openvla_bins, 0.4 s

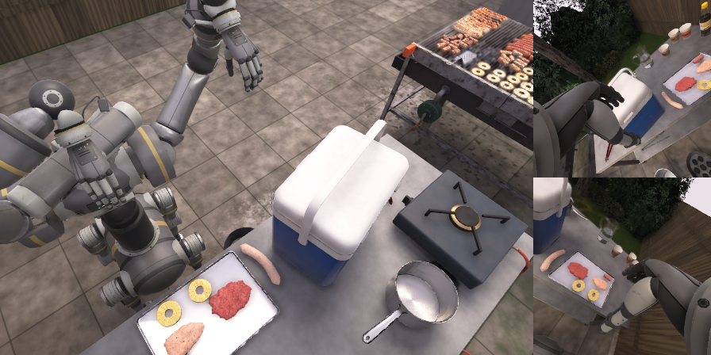R -341 15 698, -3 58 81, 58 67 -46, 81, tips 13 -10 103, 18 89 104, 3 90 105, -11 90 102, -24 88 86. L -66 -243 783, -1 60 80, -63 -62 47, 62, tips 13 -2 105, 18 -77 106, 3 -77 105, -10 -77 102, -23 -78 91. Camera 1047, 3 -58 -81

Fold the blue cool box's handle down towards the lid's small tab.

128 128 128 128 128 128 255 128 128 128 128 128 128 128 128 128 128 128 128 128 128 128 198 153 132 123 125 115 154 128 117 128 128 136 128 128 133 128 128 131 128 128 130 129
